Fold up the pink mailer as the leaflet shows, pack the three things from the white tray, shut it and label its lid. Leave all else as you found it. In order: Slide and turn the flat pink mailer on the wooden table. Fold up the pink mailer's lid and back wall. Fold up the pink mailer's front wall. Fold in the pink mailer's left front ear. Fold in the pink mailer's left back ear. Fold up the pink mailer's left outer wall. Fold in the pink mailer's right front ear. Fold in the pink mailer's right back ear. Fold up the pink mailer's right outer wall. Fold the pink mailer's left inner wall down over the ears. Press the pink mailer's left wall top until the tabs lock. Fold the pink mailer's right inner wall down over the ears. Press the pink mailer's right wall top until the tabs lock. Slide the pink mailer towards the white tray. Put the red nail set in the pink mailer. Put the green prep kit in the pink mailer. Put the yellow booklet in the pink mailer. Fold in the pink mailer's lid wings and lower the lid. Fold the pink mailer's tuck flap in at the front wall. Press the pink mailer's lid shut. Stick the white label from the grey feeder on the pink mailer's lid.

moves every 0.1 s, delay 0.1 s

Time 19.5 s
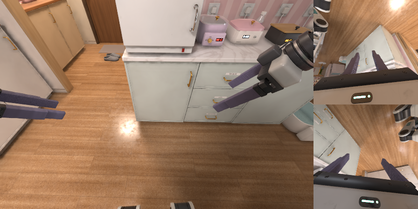C548 R555572324464588529438500422128e630551261 L425576312545577546429500570050e364531215 E497548

L500500501 B500500444
B500500440
R501500499 B500500436
B500500433
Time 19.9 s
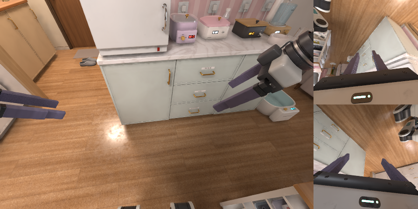C548 R555572324464588529438500422128e630551260 L425576312545577546429500570050e364531217 E497548

B500500429
B500500426
L501500500 B500500424
B500500422
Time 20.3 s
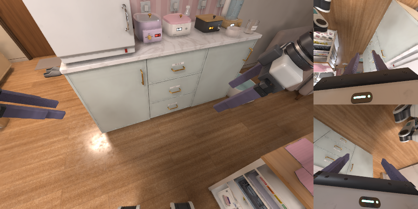C548 R555572323464588529438500422128e631551259 L425576312545577546429500570050e364531217 E497548

B500500420
B500500419
B500500418
B500500417
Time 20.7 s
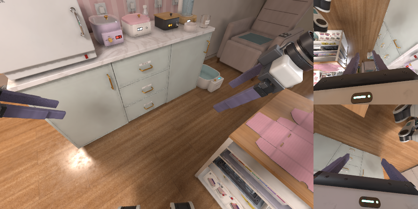C548 R555572323464588529438500422128e631551259 L425576312545577545429500570050e364531218 E497548

B500500416
B500500416
B500500417
B500500419
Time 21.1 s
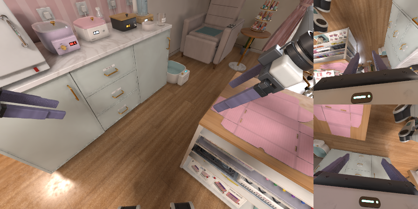C548 R555572323463588529438500422128e631551259 L425576312545577545429500570050e364531218 E497548

B500500420
B500500422
B500500424
B500500427
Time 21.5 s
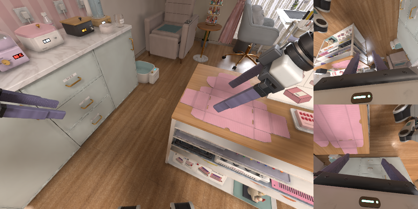C548 R555572323463588529438500422128e631551259 L425576312545577545429500570050e364531217 E497548

B500500429
B500500432
B500500436
B500500441
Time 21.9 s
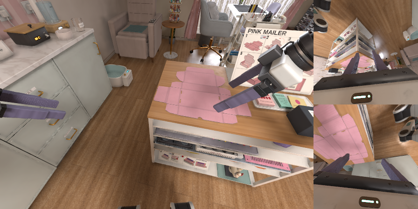C548 R555572323463588529438500422128e630551260 L425576312545577545429500570050e364531217 E497548

B500500445
L499500500 B500500449
B500500453
R499500500 B500500458
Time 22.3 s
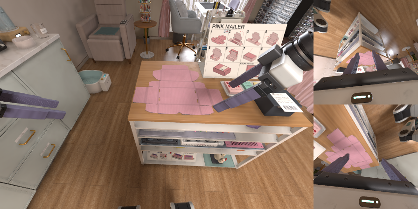C548 R555572323463588529438500422128e630551261 L425576312545577546429500570050e364531215 E497548

B500500463
B500500469
B500500475
R500500501 B500500480
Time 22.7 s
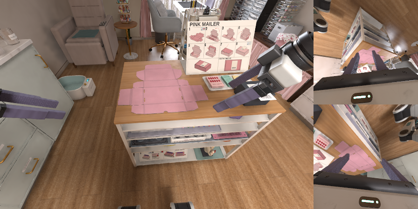C548 R555572323464588529438500422128e629551262 L425576312545577546429500570050e364531214 E497548

L499500499 B500500486
R499500500 B500500492
R499500500
hold
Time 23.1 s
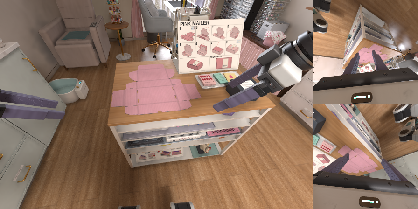C548 R554572324464588529438500422128e629551264 L425576312545577546429500570050e364531213 E497548

hold
hold
R486509513504506502488 L497504508497496492500
R472517526507512504500 L493508517493493483500
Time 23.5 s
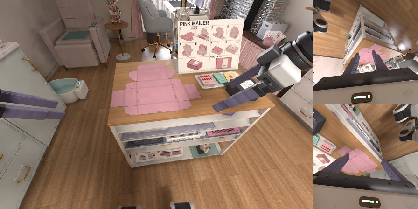C548 R552573326464587533435501424128e628553265 L424576313547575545427505568050e363531213 E497548

R467520531508514505500 L491510520492492480500
R468520531508514505500 L492509520493492480500
R469519530509514505500 L492508519493491481500
R468519530509514505500 L492508520493491481500
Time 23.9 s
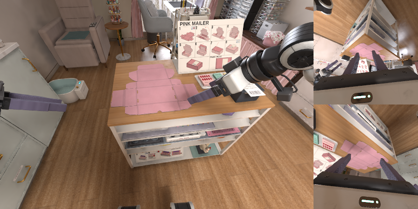C548 R538582340467580550420504440116e619562274 L420580322563564544425535556050e363534218 E497548

R468519530509514505500 L492507520493491481500
R469519531509514505500 L491508520492492481500
R470520530509514505500 L491508520493492481500
R470520530509514505500 L491508520493491481500
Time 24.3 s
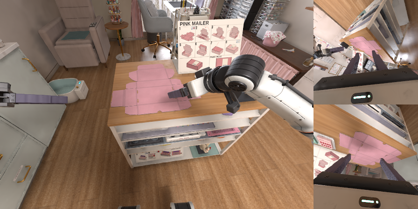C548 R524591353474570566409504459116e605573281 L417584331575548546434563542050e363539225 E497548

R470520530509514505500 L490507520493491481500
R471520529509514505500 L490507520493492481500
R476524527508513504500 L491508520493492481500e504520516
R482528524507511503500 L493508520493492482500e506529512
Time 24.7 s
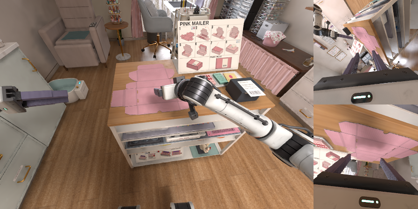C548 R511600366484559579402501480116e588584285 L412587340580530552452584526050e364547233 E497548

R488535520504507502500 L494511518493492482500e509537507
R494541517 L495514517492491482500e511539506
R499533511 L497516516492491481500e513537505
R501519504 L501518514493491481500e514536504
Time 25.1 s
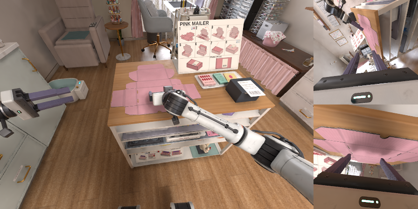C548 R507615373488556582401500486116e581589283 L410593347579513559476596510050e369564236 E497548

R501511500 L503519511493492481500e516535501
R501510500 L505520509493492483500e517534499
L506521508496495489500e518529501
R501504500 L507521507499498496500e517523506
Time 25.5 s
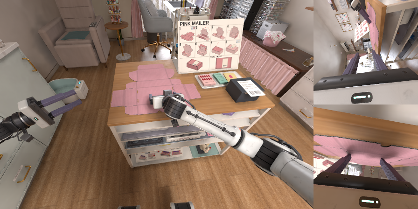C548 R508618373488556582401500485116e581590282 L412602352574500567499600500050e377578237 E497548

L505515505e510513505
Le503504502
hold
hold
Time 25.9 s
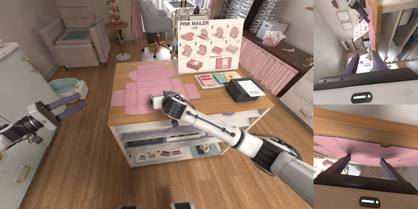C548 R507618373488556582401500485116e581590282 L413606353574500567500600500050e379582238 E497548

R500504496499498500500 L500505501
R498503492499496500500 L500510501
R496503491499495500500 L501512500e508510502
R494503490499493500500 L500512500e509510502
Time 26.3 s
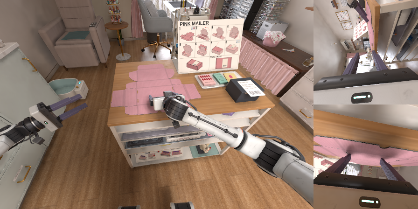C548 R506618371484555582402500480116e583590281 L413609353574500567500600500050e381584239 E497548

R492503488499491500500 L500512500e508508503
R492503487499490500500 L499511501e508507503
R490503486499489500500 L500511500e507507503
R490503485499488500500 L500511500e508507504
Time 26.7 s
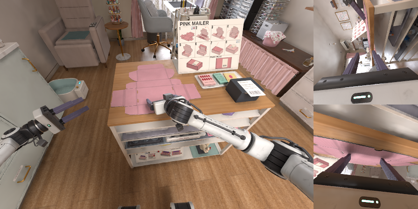C548 R502618365472555578406500466116e588589280 L413614353574500567500600500050e385588241 E497548

R489503484499488500500 L500511501e508506504
R488503484499488500500 L501512501e508506504
R488503484499488500500 L500511500e507506504
R489503484499488500500 L500510500e507505504
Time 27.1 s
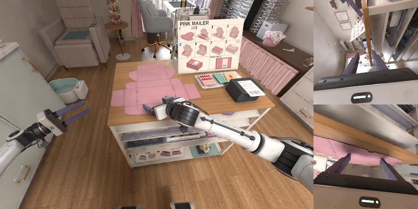C548 R497618359458555572414500450116e593587279 L413619353574500567500600500050e388590243 E497548

R489503486499488500500 L500506501e505502503
R490503487499489500500 L500502501
R491503488499490500500
R492503489499492500500
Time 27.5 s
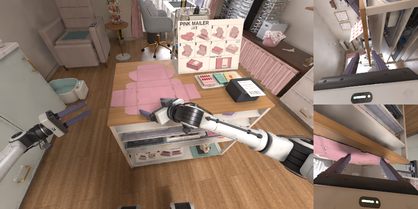C548 R492618353447555564423500436116e597584279 L413621353574500567500600500050e390591244 E497548

R494503491499493499500
R495503493499495499500
R497503496499497500500
hold
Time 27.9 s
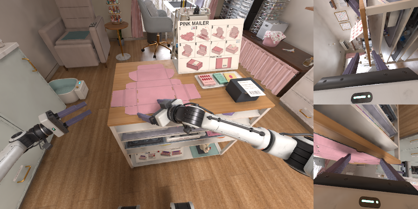C548 R490618350442555560428501430116e598582280 L413621353574500567500600500050e390591244 E497548

hold
R510486503498501500460
R522471507497503499460
R536476513496507498460e520475504 L500500500
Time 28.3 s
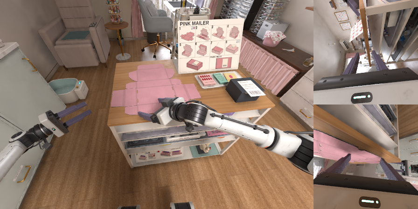C548 R495612351444557560427500432116e601578281 L413621353574500567500600500050e390591244 E497548

R547493517493510497500
R552500519493512497500
R553500519493513497460
R552500519493513497460
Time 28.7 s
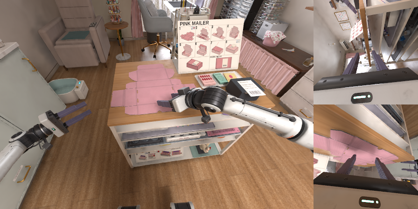C548 R517610359457565563416497446056e610570279 L413621353574500567500600500050e390591244 E497548

R552501518493512497460
R553500518493512497464
R553500518493513496500
R553500518493513496500e508486499
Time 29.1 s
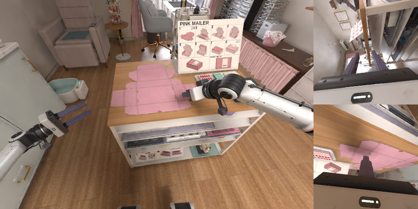C548 R540610367473574562407496463000e615565277 L413621353574500567500600500050e390591244 E497548

R553500517493512497500e507486499
R553500516493513497500e505488500
R552500517493513496500
R553500517493512496500
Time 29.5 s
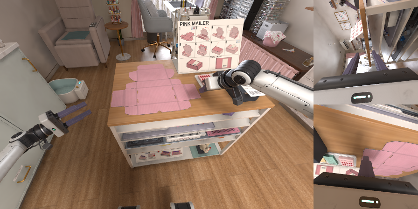C548 R564610375488581557402498482000e618559277 L413621353574500567500600500050e390591244 E497548

R549500515494512497500
R530500509496508498500
R509499503
hold
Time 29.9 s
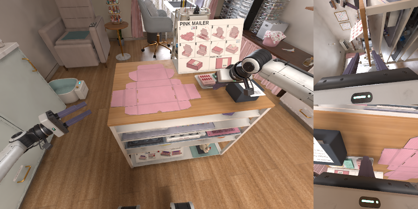C548 R578610379496585552400499494000e617557279 L413621353574500567500600500050e390591244 E497548

hold
B499500501
B494500510
B487500524
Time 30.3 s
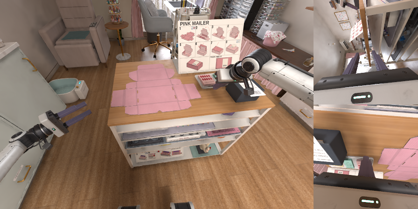C548 R577610379497585553400500494000e617557278 L413621353574500567500600500050e390591244 E497548

R498499500 L499500499 B483500532
L499500499 B486500526
hold
R502501500 L502500501
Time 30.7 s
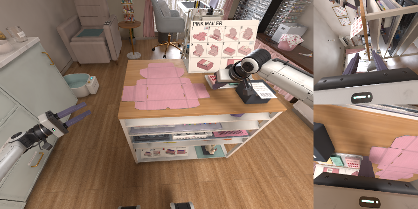C548 R577609379497585553400500494000e617558279 L413621353574500567500600500050e390591244 E497548

hold
L500500500
hold
hold
R502508501 L510500507500500500490e507505504
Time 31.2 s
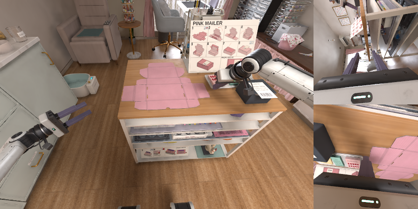C548 R577610379497585553400500494000e617558279 L413621353574500567500600500050e390591244 E497548

R503515502 L521500514e513508508
R502519502 L525500517
R501517501 L524500516
R500512500 L524500516
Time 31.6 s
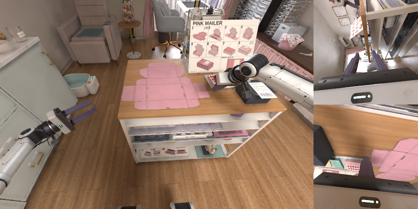C548 R578616380497585553400500494000e616560278 L422621359574500567500600500040e395594248 E497548

R500506500 L524500516500501500500
R499505500 L523500516
R499505500 L521501515
L513500509
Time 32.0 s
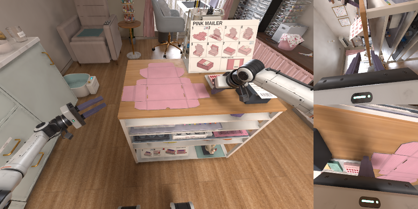C548 R578619380496585553400500494000e616561278 L432621366575500566500600500040e400595254 E497548

hold
L500500500
L500500500
R499500500
R493500499
